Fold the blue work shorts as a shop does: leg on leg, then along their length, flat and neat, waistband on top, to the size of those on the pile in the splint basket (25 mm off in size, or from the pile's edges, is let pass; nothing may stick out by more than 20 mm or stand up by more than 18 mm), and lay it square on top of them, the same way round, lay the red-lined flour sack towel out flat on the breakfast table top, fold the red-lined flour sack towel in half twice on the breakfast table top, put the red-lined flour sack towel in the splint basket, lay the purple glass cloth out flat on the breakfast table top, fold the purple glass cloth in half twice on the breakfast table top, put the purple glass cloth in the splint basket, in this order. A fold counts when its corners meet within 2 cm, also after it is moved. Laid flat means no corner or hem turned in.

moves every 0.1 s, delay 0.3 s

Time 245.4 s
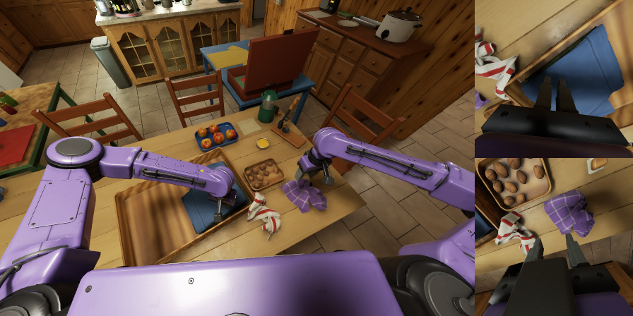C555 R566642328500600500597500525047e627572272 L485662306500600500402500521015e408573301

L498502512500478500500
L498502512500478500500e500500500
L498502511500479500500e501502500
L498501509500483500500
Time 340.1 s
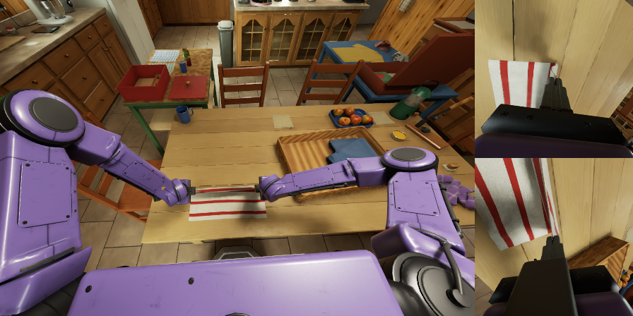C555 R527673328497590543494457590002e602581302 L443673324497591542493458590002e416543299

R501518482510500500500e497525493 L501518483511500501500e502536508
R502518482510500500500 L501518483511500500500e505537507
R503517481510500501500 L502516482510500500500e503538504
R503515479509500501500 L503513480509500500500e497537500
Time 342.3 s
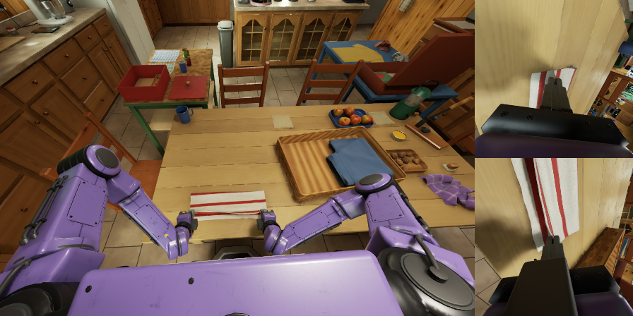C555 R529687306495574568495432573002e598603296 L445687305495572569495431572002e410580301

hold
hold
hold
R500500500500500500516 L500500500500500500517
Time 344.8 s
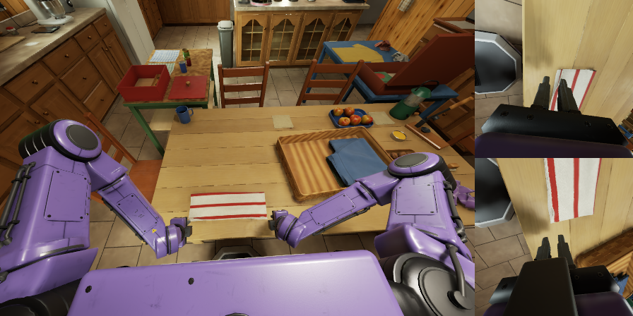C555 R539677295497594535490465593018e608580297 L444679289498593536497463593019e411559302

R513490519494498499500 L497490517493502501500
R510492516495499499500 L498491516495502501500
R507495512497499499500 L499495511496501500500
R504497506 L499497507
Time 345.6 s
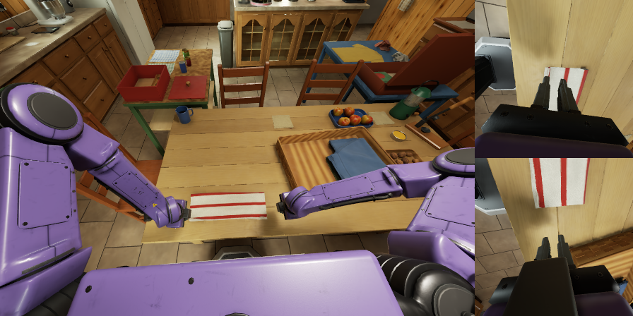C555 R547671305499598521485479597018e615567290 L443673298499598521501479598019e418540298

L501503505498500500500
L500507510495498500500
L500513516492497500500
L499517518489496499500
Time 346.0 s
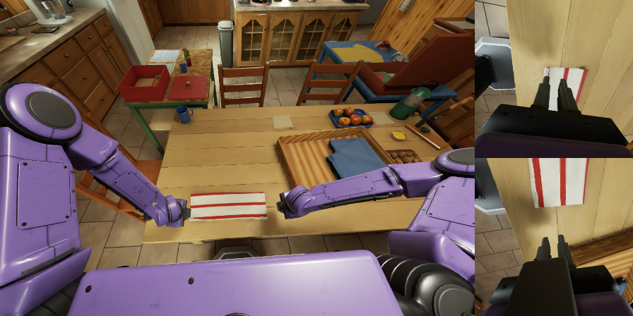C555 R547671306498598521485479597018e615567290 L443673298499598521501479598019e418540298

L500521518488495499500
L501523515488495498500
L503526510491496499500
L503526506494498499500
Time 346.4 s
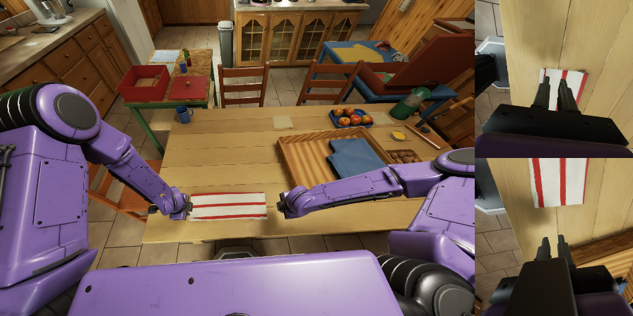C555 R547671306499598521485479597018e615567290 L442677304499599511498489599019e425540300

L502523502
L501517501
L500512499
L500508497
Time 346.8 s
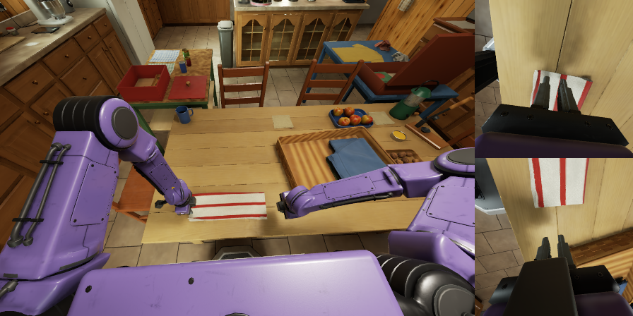C555 R547671306499598521485479597018e615567290 L443686307500600500493500600019e438547304

L501505491
L501503486
L501501481
L501500481e484503500
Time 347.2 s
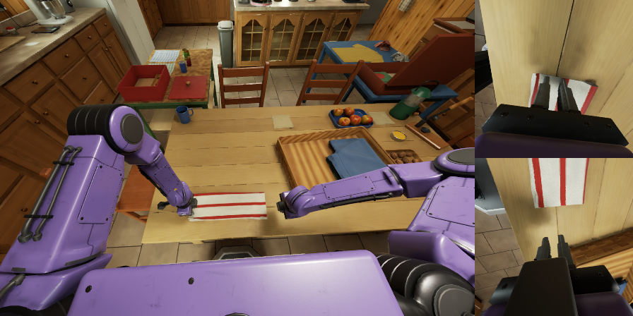C555 R547671306499598521485479597018e615567290 L444691307500600500493500600019e438552305

L501500480e485503500
L502501480e487505500
L501501482
L501502485
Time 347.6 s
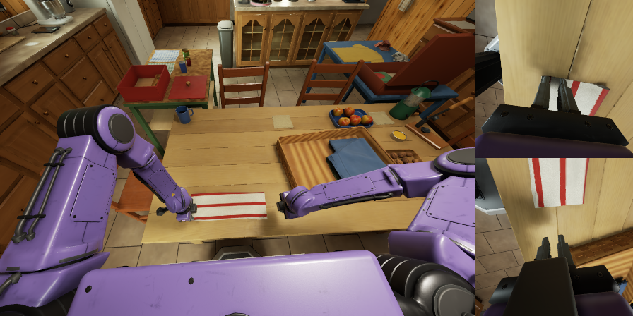C555 R547671306499598521485479597018e615567290 L444691301500600500493500600019e432553305

L501502491
L501503494
L500503498
hold
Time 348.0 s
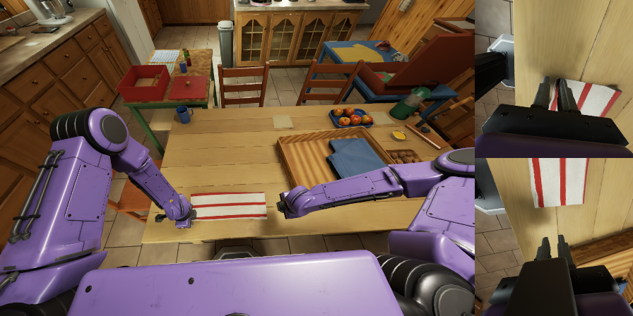C555 R547671306499598521485479597018e615567290 L444692295500600500493500600019e428555305

hold
hold
L500501500
L500502500
L500503500
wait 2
L500502500
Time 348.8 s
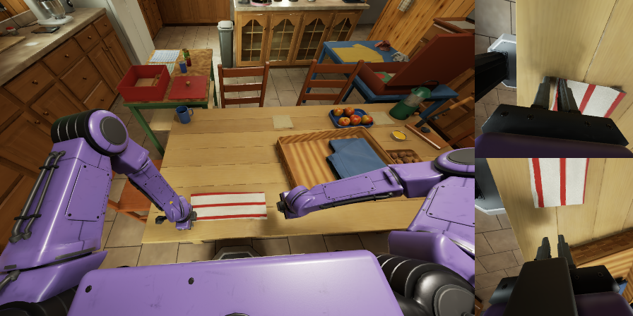C555 R547671306499598521485479597018e615567290 L445693294500600500493500600019e427556306

L500500500
R500500500 L500498500
L500492500
L500485500
L504477504500501500500
L508472509500504500500
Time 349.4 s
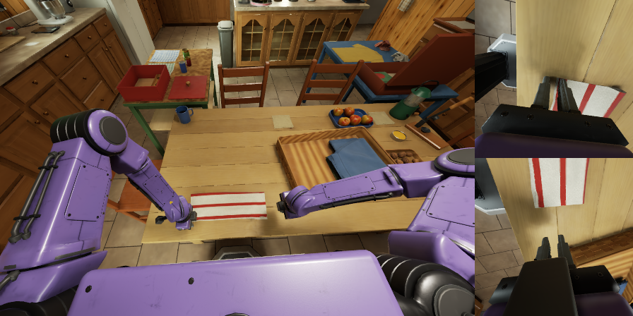C555 R547671306499598521485479597018e615567290 L445692294500600500493500600019e427556305

L513471513500507500500
L515474514500509500500
L512483510500507500500
hold
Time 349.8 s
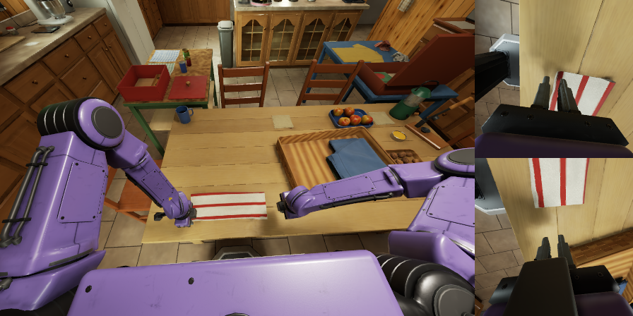C555 R547671306499598521485479597018e615567290 L446686295500600500495500600019e430549304

hold
hold
hold
hold
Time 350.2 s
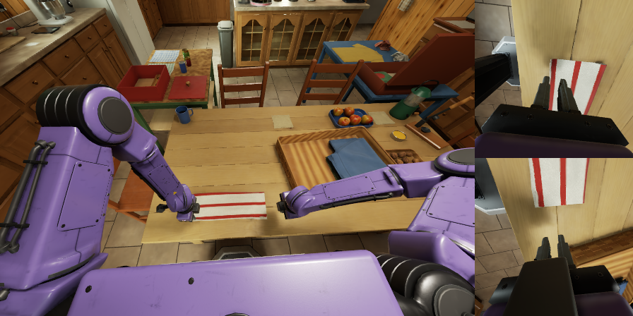C555 R547671306498598521485479597018e615567290 L449679299500600500503500600019e440540301

B500500495
B500500482
B500500462
L501500500 B500500445
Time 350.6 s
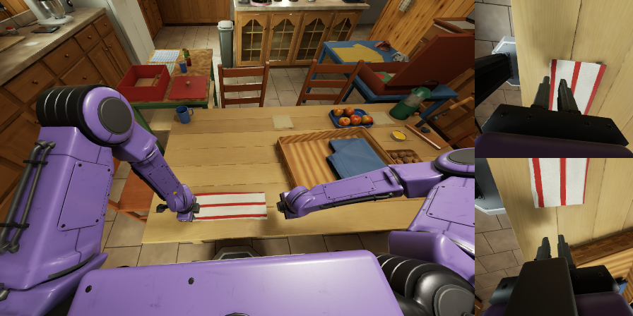C555 R547671306499598521485479597018e615567290 L450679299500600500503500600019e440540301

R502500499 B500500437
L502499500 B500500440
B500500451
B500500470
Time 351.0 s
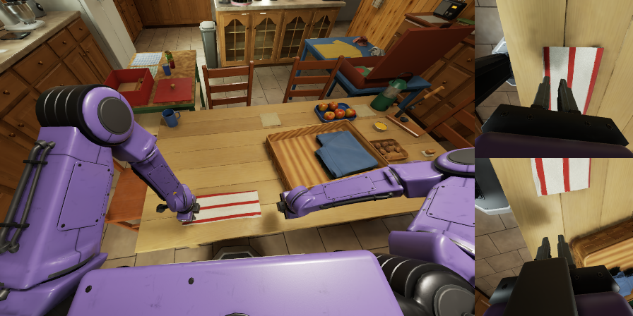C555 R547671306499598521485479597018e614567293 L450679299500600500503500600019e439540300

hold
R498500501
R498500501
hold
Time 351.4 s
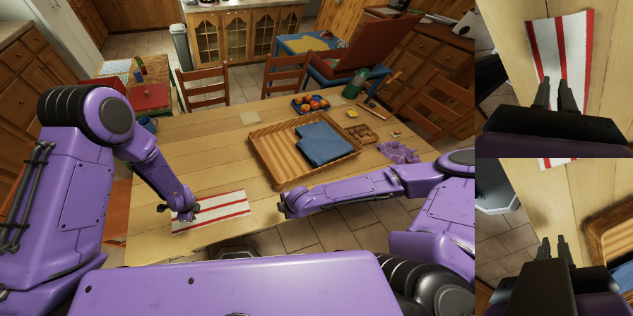C555 R547671306498598521485479597018e615567290 L450679299500600500503500600019e440540301

hold
L500500499
hold
hold
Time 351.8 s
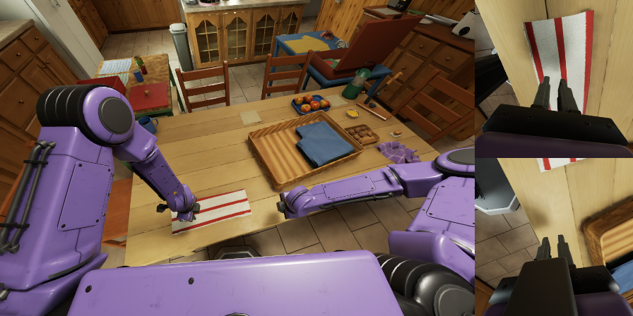C555 R547671306499598521485479597018e615567290 L450679299500600500503500600019e441540301

hold
hold
hold
Le494501501
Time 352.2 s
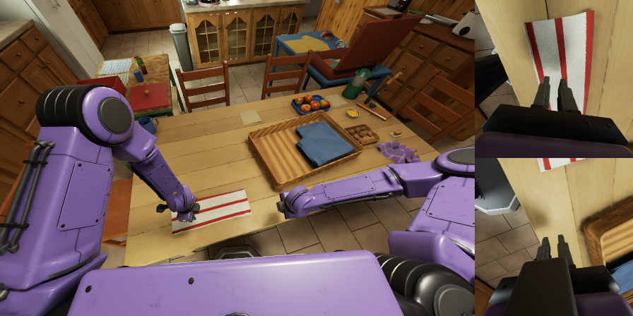C555 R547671306499598521485479597018e615567290 L450679299500600500503500600019e440540301

Le486502501
Le477504502
Le471506501
Le465508501
R500500500500500500522 L500500500500500500521e459511499
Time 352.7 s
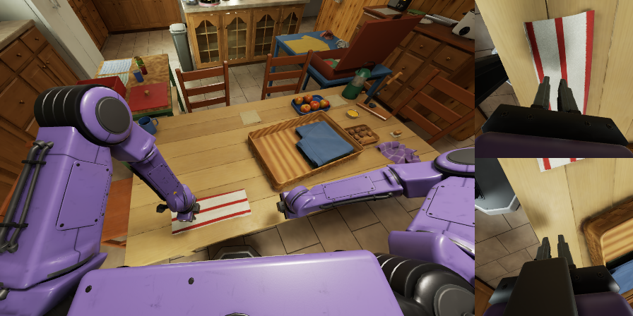C555 R547671306498598521485479597018e615567290 L450679299500600500503500600019e438541301

R499500500499503500500 L502498504500502500500e471507499
R497500501499507501500 L504497509499506500500e495499499
R494500502498513502500 L508494518499510500500e522490499
R492501502497518503500 L512493525499514499500e532487499
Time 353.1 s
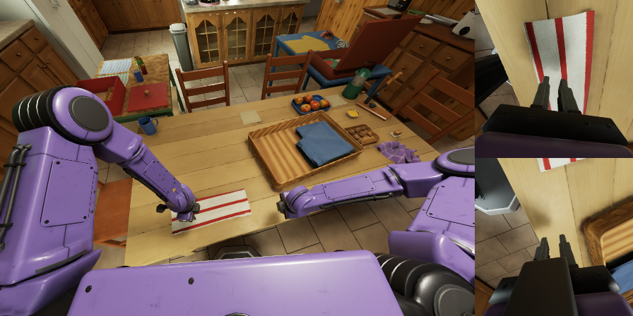C555 R547671306498598521485479597039e615567290 L450679299500600500503500600034e427543302

R491502502495521503500 L517492529499516499500
R489502502495521503500 L519493530499517499500
R487502502495522503500 L519495527499517499500
R484501501496522503500 L519497526499517499500
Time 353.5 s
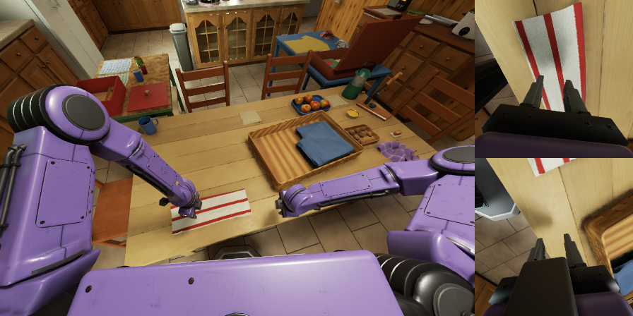C555 R546671306499598519498481598040e614567292 L452677304500600499513501599040e430541301

R484502501496522503500 L522497524499517499500
R485503501496521503500 L525498523499517499500
R485503501495521503500e489507510 L527498520498517499500
R484503501495522503500 L528499519499517499500
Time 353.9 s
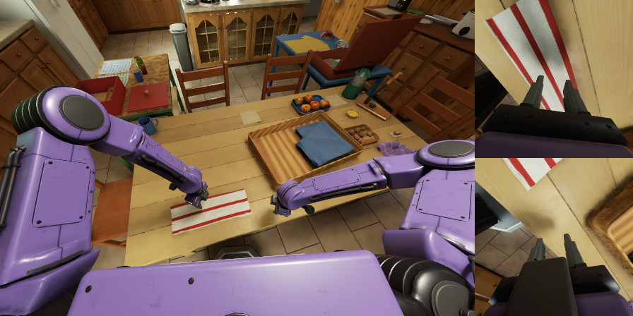C555 R541672307500599513524487596040e610568297 L459675314501600498533502594040e427544302

R482503501496522503500 L529500517499518499500
R481504500497522504500 L531500515499519499500
R480505500497522504500 L534502514498520500500
R479506499498522504500 L537503513498521500500
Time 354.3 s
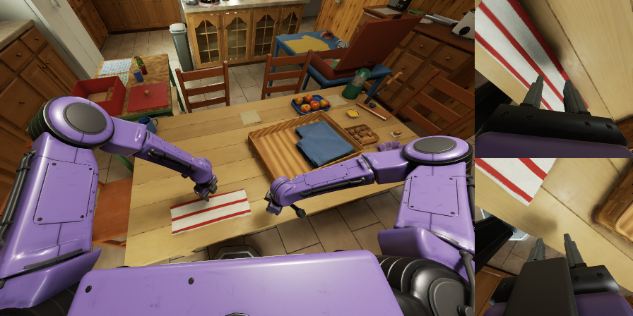C555 R535672307500600508549493587040e605570300 L467674321501600496552503585040e425550303

R477508499498522504500e486512509 L539506513498522501500
R476510499499522505500e485515508 L541508513499522500500
R474512499499522505500e484516508 L541511513499522501500
R474514499499521505500e482517508 L540513513499522501500
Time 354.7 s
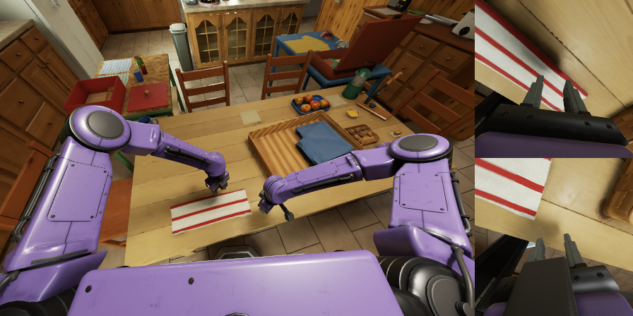C555 R530674307497600505568498573040e600572304 L477675326500600494568504573040e430556306

R474518501498521504500e481521507 L538517511499521501500
R476523503498519503500 L535522508499520500500e528539496
R480524504498515502500 L529524504500515500500e523536494
R485522504498510501500 L520522501501510500500e517528494
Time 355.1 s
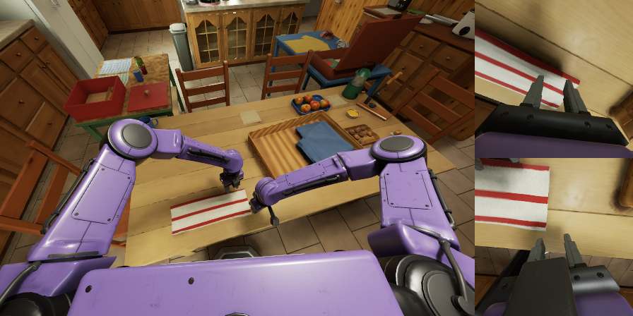C555 R520678307493600504587504549040e594577307 L493678331496600492587507549040e440567307

R491518503 L512519499502505500500e513519495
R496516501 L506517499e508515496
R499514500 L502514499
R500511500 L500511500
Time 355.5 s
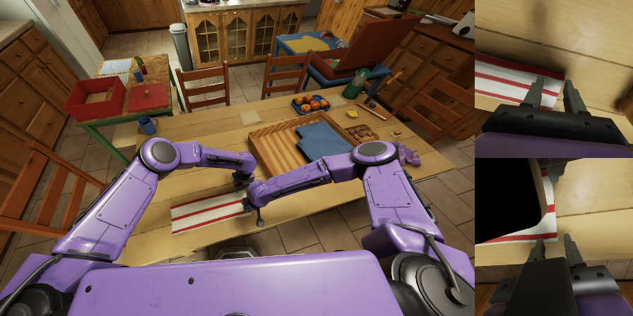C555 R513686308491600503595507531040e587585309 L504686333494599491595508530040e449579305

R500508500 L499508500
R500505500 L499506500
R500503500
L500502500
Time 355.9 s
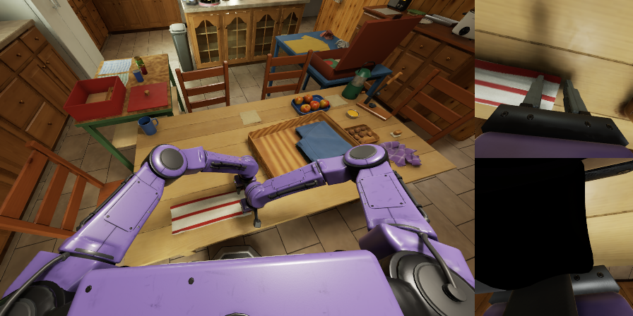C555 R511691308491600503595508530040e585588309 L505691333494600493595508529040e452584305

hold
hold
R498502500500500500492 L498502500499500500492
R496502499 L496502499
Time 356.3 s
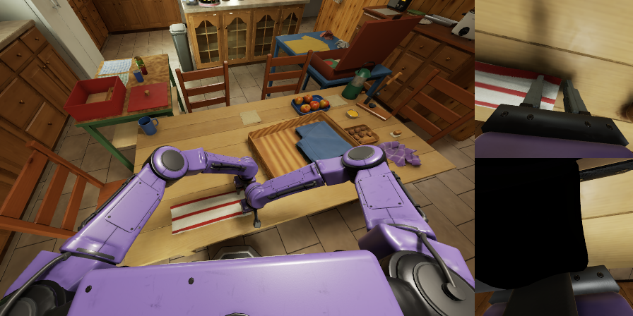C555 R512693309491600503595508530040e584589309 L505692334494600493595507529040e452585305

R494501498500500501492 L493502498500500500492
R492502498 L492502498
R491502498500500501492 L491502498500500501492
R492502498 L492502498
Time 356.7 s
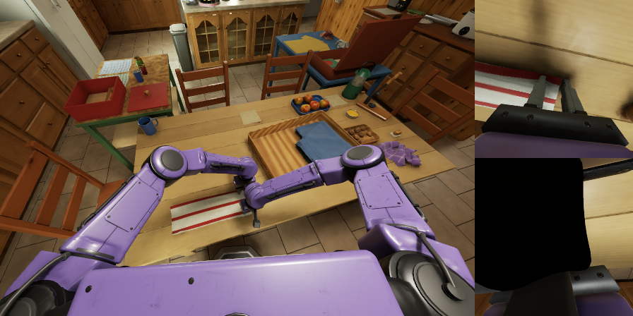C555 R511693308492600503595507530025e583589310 L504693333495600493595507529024e451585305

R494501499500500500492 L494502498499500501493
R496502499 L495502499
R498502500500500500497 L496502499500500500495
L497502500
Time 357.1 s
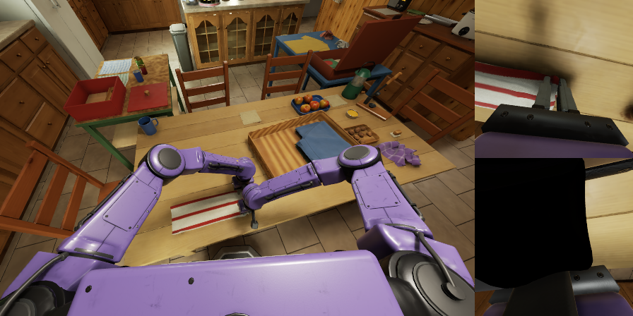C555 R509693308491600503595508530010e582589310 L503693333494600493595508529012e450584305

R500502500500500500497
hold
L499502500499500500496
hold
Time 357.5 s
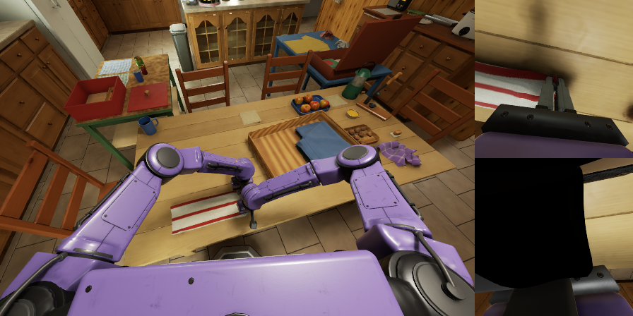C555 R508693308491600503595508530005e581590310 L502693332494600493596507528010e449583305

hold
R500502500
hold
R500501500 L499501500
R500495500 L498496500
R499489500500500499500 L497489500500499499500
R494482498501500498500 L492482499500499498500
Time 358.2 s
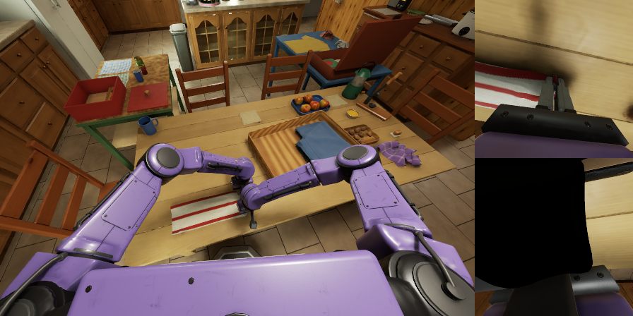C555 R508693308491600503595508530005e581590310 L502693332494600493596508528010e449583305

R487478496 L486478497500499497500
R480478494502500497500e483492507 L480478495500500497500
R476480494502500497500 L476479494499500497500
R476480494 L476480493499500498500
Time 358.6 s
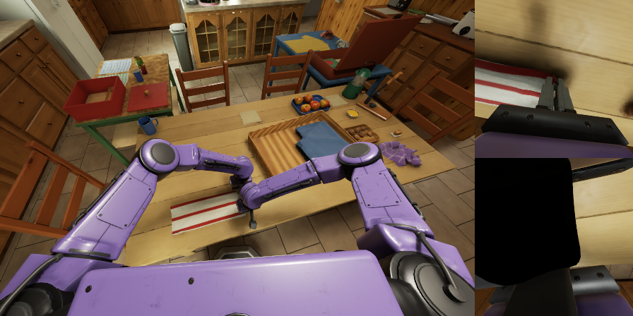C555 R507689307492600503595507530005e581587310 L500689332496600493595506529010e447580306

R477479494502500498500 L476479494499500498500e470479500
R478478494 L477479494e472481499
R478478494 L478478494499500498500
R477478494501500499500 L477478494
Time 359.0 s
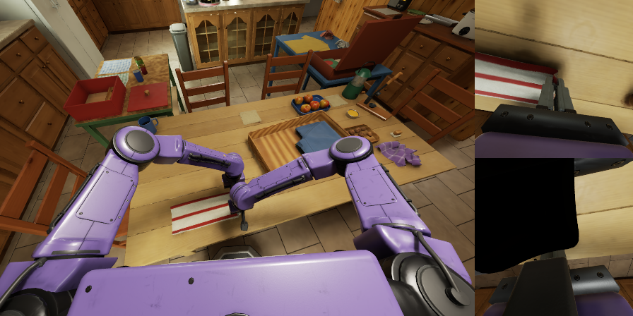C555 R499681305495600506595503530005e575584313 L493681330499600493596503529010e438571307

R477479494501500498500e479491504 L477479494499500498500
R476479494501501498500e476492503 L476480494
R476481493501501498500e476493502 L476481493500499498500
R475481493501500498500e472490501 L475481493500499498500
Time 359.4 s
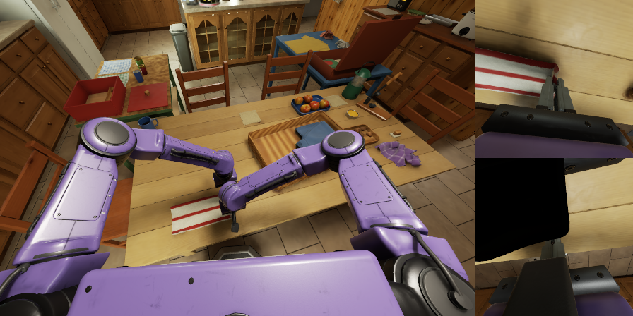C555 R491674303496600507595502530005e567581315 L484674328501600492596501529010e428564307

R475483493501500497500e470490500 L474482493501499497500
R474483493501500496500e469491499 L474483494501500497500
R474484493502501496500e467493497 L474485493501500496500
R474484493502500496500 L474486493500500496500
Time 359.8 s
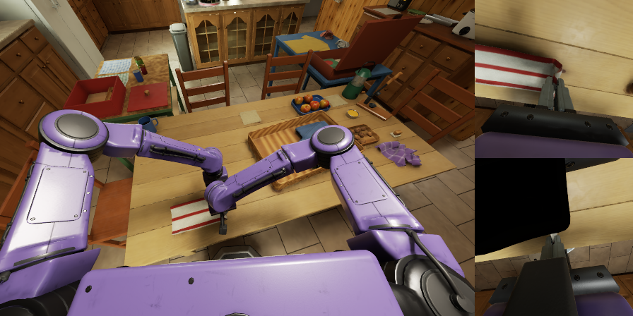C555 R483667300499600508596499529005e558578316 L476667325504600492595498530010e418557304

R474486493501500497500 L474486493500500497500
R479489494501500497500 L478489494500500498500
R485492495 L485492495501500498500
R492495498 L492496497
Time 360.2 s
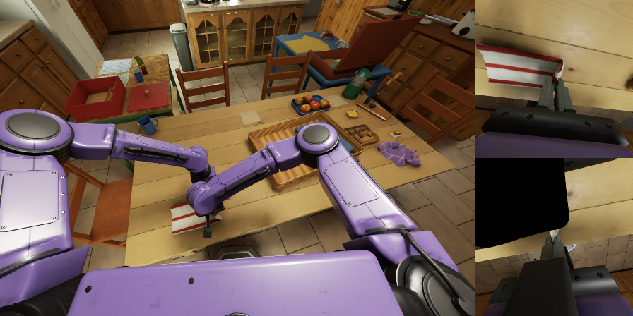C555 R474661298503599510596494529005e548575315 L467662323509599494595493530010e407553298

hold
hold
hold
hold
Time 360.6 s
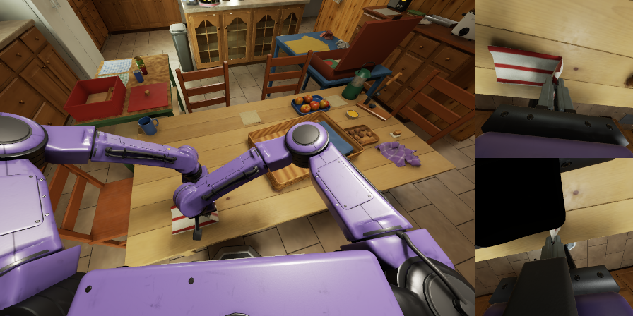C555 R469659297506599511595491528005e540573313 L462659321511599495595491530010e399550294

L500500500
hold
R501500500 L501500501 B500500502
B500500504
